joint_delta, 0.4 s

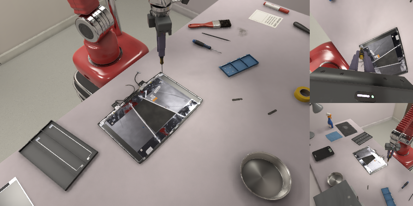R joints -13 -11 129 -2 64 141, 344 68 142, -2 -3 -100, 80 -60 0, 17. Camera 797 -412 720, -43 39 -82, 74 67 -6

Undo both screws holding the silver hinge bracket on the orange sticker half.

R503503506506492746491
